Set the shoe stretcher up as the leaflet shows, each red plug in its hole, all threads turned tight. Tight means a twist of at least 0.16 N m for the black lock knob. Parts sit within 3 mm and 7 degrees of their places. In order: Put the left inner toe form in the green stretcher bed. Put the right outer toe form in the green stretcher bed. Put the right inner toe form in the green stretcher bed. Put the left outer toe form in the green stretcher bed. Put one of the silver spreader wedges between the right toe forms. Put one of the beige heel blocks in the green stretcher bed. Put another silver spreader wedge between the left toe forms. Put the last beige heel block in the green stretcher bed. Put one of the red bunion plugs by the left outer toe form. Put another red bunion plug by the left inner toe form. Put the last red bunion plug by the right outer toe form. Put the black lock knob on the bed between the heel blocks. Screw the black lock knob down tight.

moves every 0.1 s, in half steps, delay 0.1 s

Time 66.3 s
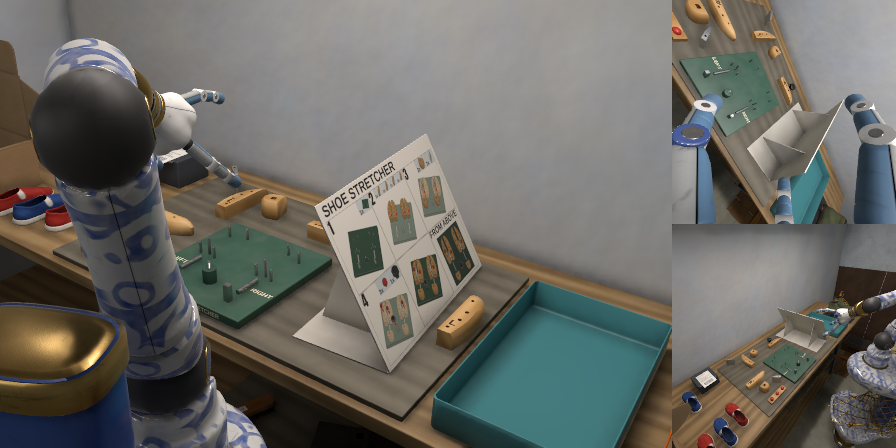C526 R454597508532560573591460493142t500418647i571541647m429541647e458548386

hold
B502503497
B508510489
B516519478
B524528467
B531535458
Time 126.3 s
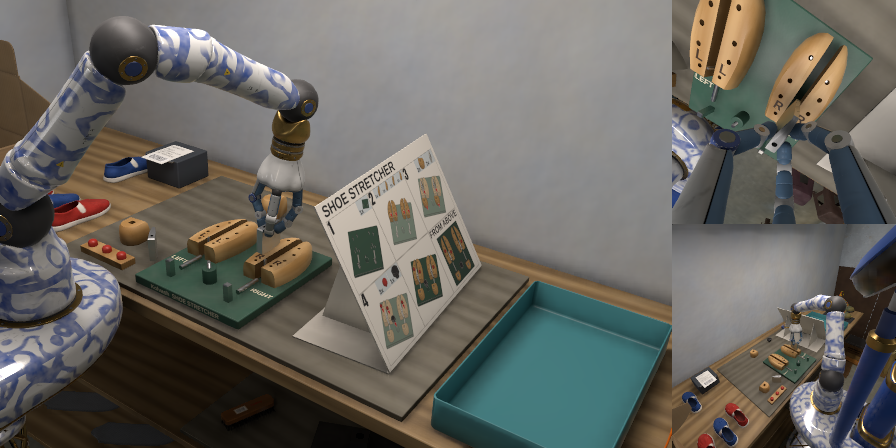C526 R476652551481598498583515446016t500482647i512508646m486508646e429560505

hold
R499506497497498496500
R499512497496496494500
R498518499
R498520499499500497500
R500516500
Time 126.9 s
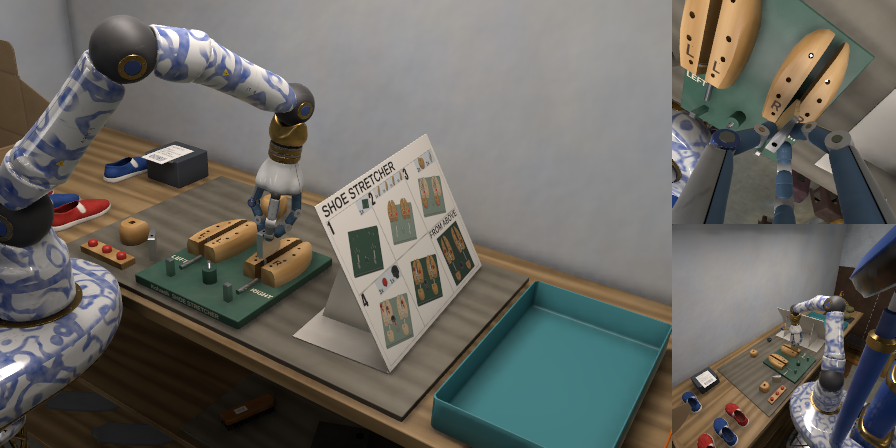C526 R476655551483599496584512447016t500482647i512508646m487508646e429560506

R500510500
R500506500
R500502500
hold
hold
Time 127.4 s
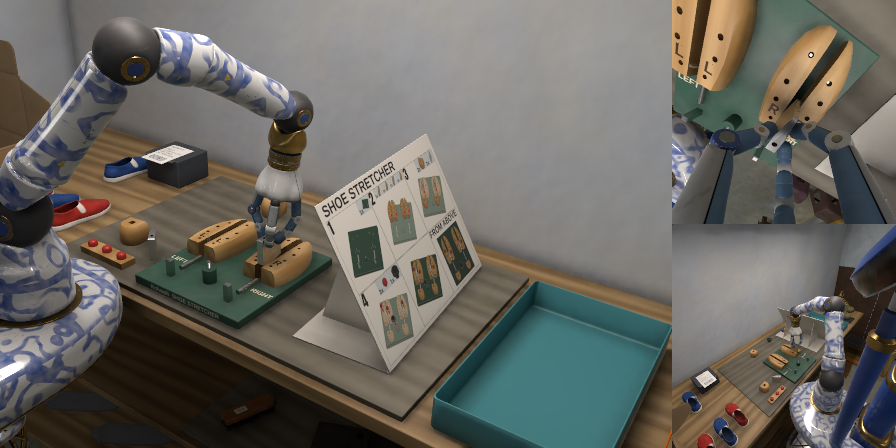C526 R476658551484599496584511446016t500482647i512508646m487508646e430561506

R500510500
R500522500
R500530500
R500530500
R500524500
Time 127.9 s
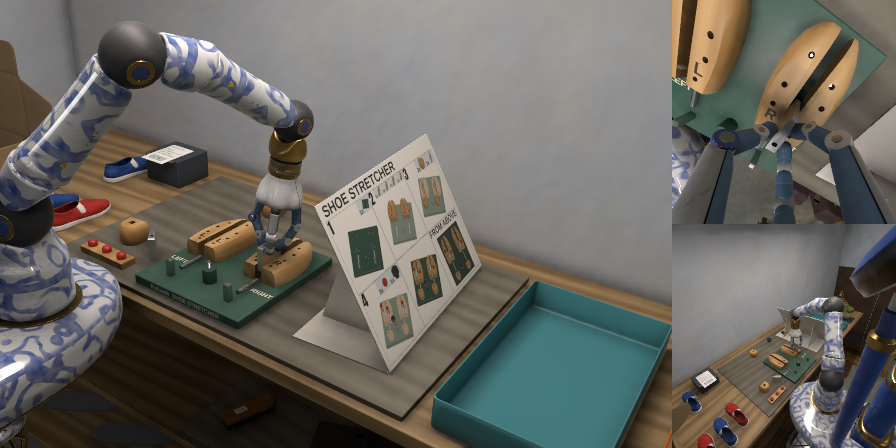C526 R476663551484599496584512446016t500482647i512508646m487508646e432562507

R500516500
hold
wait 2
R500500500
Rt500505497i500497499m500497499
Rt500502499i500499500m500499500
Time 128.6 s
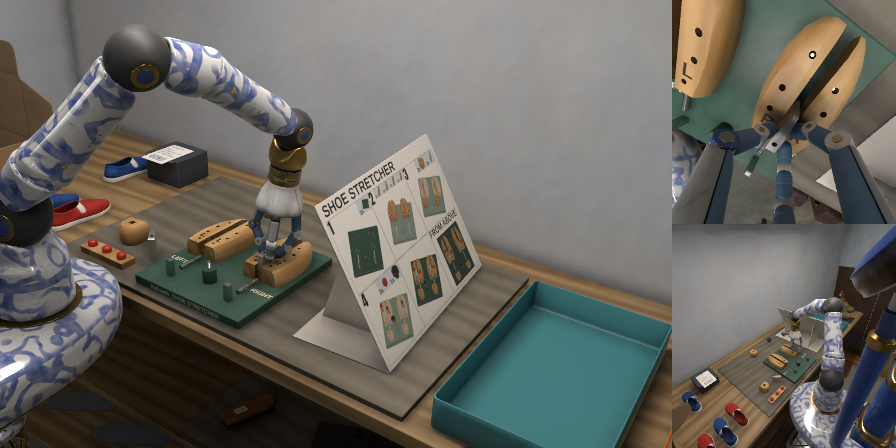C526 R476666551484599496584511446016t500482647i512508646m487508646e433563507

Rt500499500i501500500m499500500
Rt500499500i501501500m499501500
Rt500498500i502501500m498501500
Rt500498500i503501500m497501500
Rt500495500i506503500m494503500
Rt500490500i511505501m489505501
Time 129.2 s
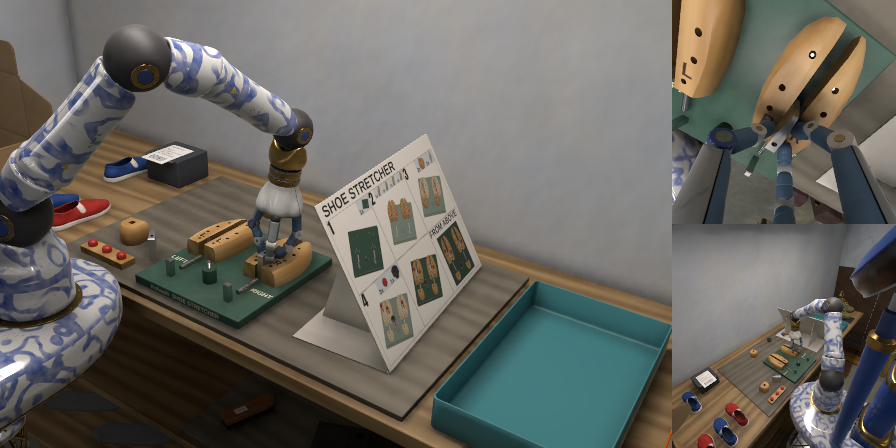C526 R476666551484599496584511446022t500479647i514509646m484510646e433563507

Rt500486500i515508501m485508501
Rt500483500i517509501m483509501
Rt500487499i516509500m487508500
R500500500i515508501
Rt500497500i513507501
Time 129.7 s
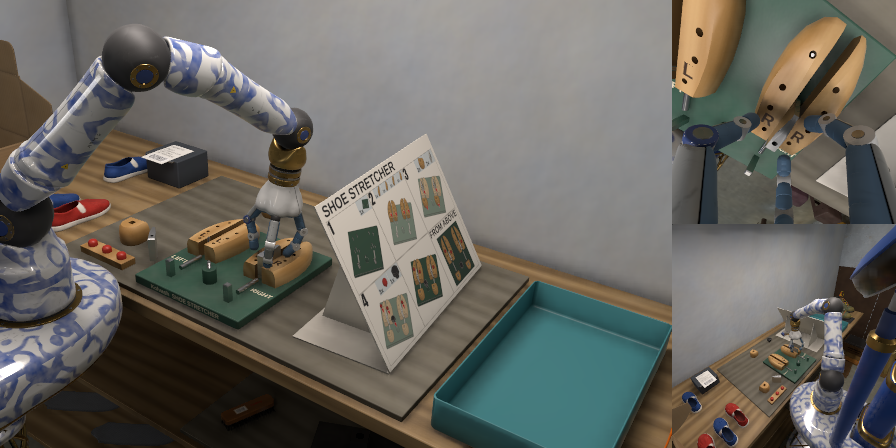C526 R476665551484599496584511446062t500459647i531518646m465520647e433563507

Ri511506501
Ri510506501
R500500500i509505501e505504494
R500494500
R500478500
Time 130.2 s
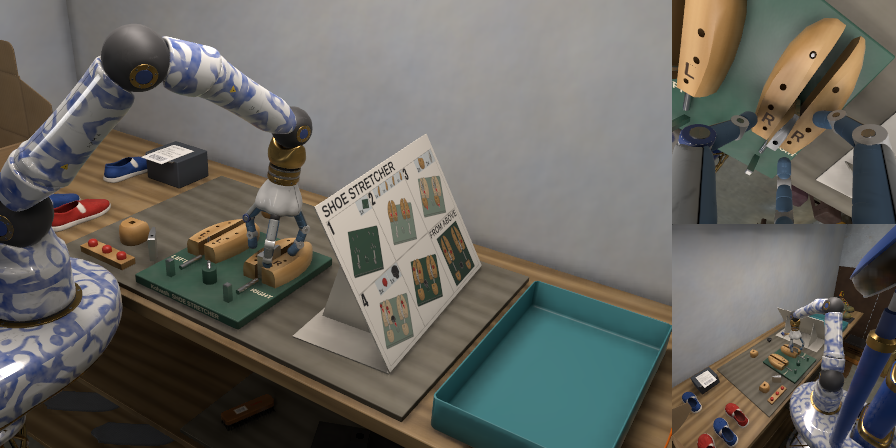C526 R476665551484599496584511446071t500458647i540523646m463522647e433563506

R495462502502498496500i501500501
R474460512508494484500i495497500
R452464522514492469500i494496500
R430476531521488461500i494497500
R416486538521484459500
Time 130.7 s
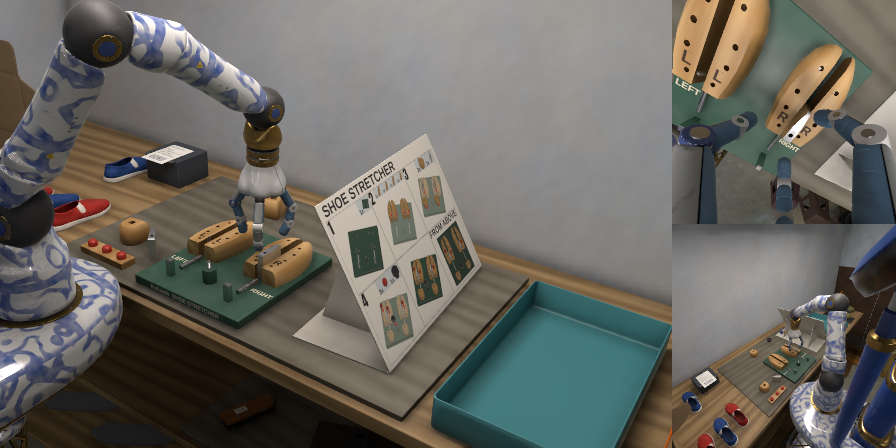C526 R469656554500600503587501451071t500458647i539522647m463522647e420554505

R406494544520482467500
R400498548516480479500
R397500551512478488500
R396500553509478495500
R395500554506478501500
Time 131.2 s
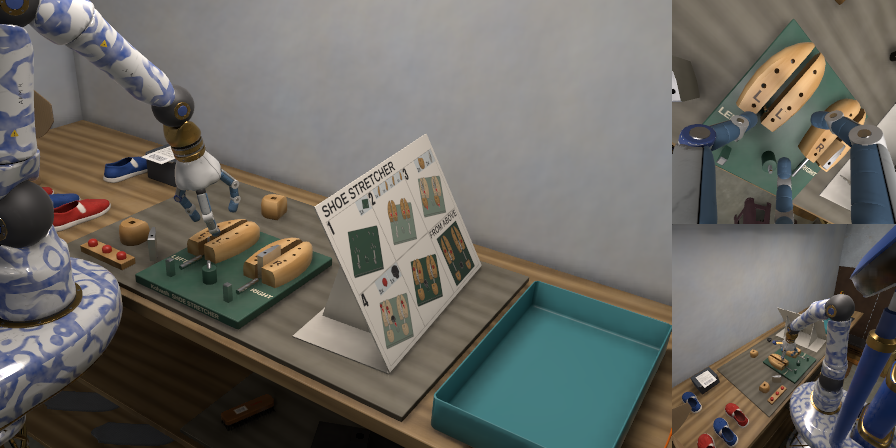C526 R444655567521596520593486466069t500458647i537521647m463522647e386543512

R394502556505476504500
R395504559503476508500e456504508
R398506556500476509500e475502506
R419508546498482508500
R439508535497486507500
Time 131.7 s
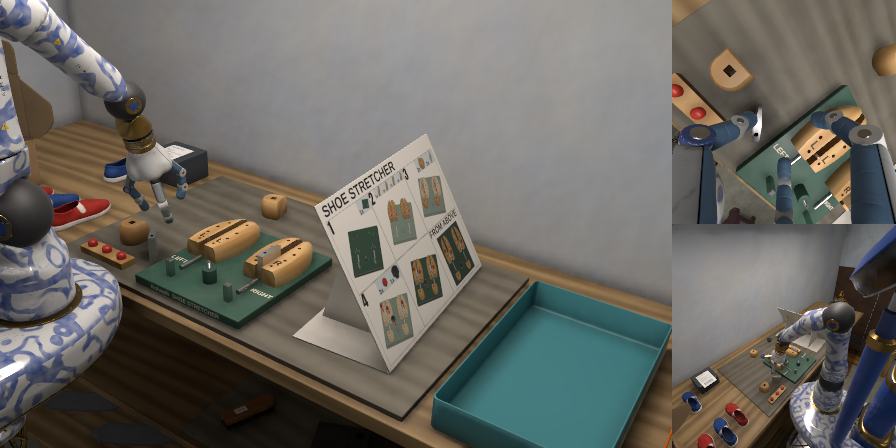C526 R416657581514596525598489486069t500458647i537521647m463522647e369544517

R449510529494488508500
R451510530493488506500
R452514531492490503500e494506531
R451526528491490500500e448516555
R451536525491490500500e442520563
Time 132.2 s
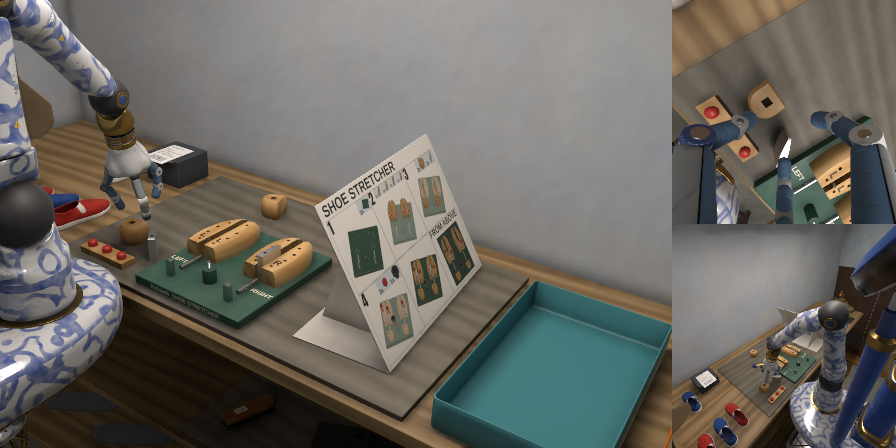C526 R402661588509598519600492496069t500458647i537521647m463522647e372544520

R467538518493492501500e461518555
R485534508497496501500
R494520504
R498506499
hold
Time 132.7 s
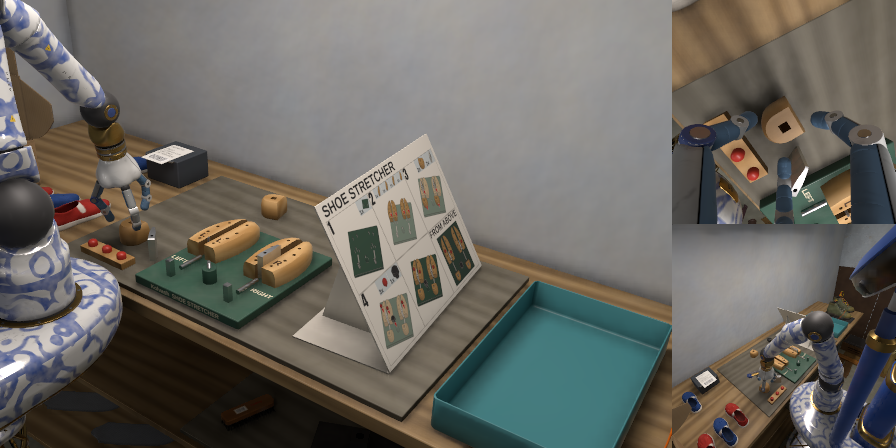C526 R396669592509598515600491501069t500458647i537521647m463522647e362549533

R500498500
R499502502
R499514502
R500526500
R500534500
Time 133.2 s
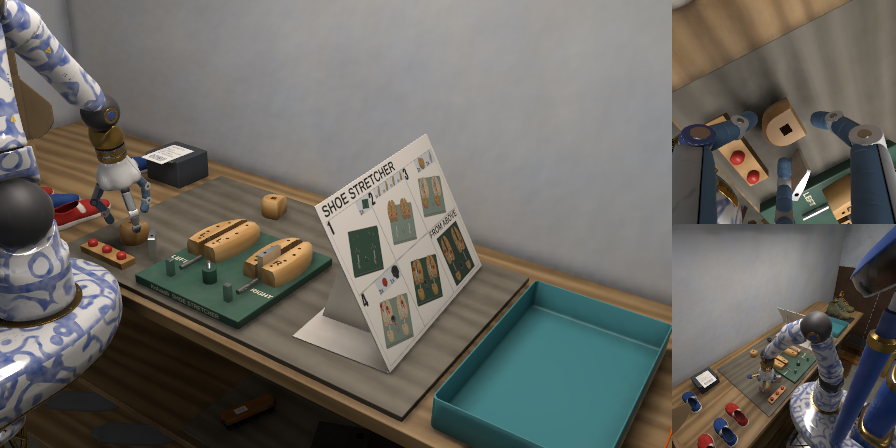C526 R396671592508598515600491501069t500458647i537521647m463522647e362549534

R500534500500502500500
R500526500
R500516500
R501508498
hold
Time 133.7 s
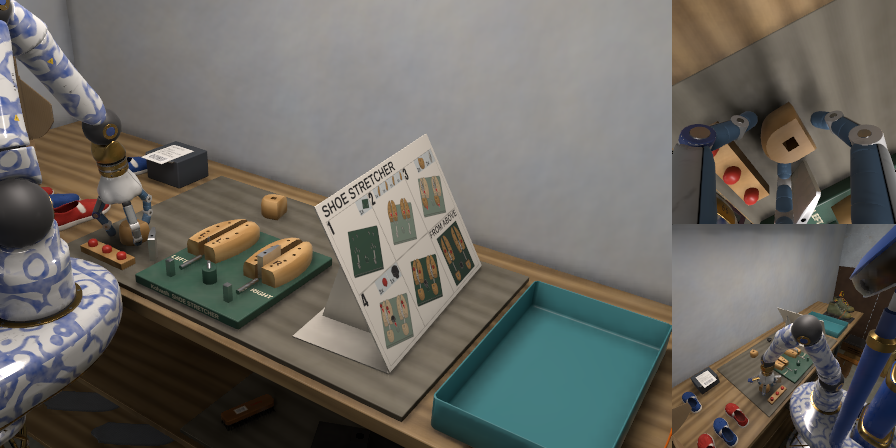C526 R396678592509598515600491500069t500458647i537521647m463522647e362552541

hold
Rt500501500i499499500m500499500
Rt500506500i495497500m504497500
hold
Rt500506500i495497500m504498500
Rt500506500i495497500m504498500
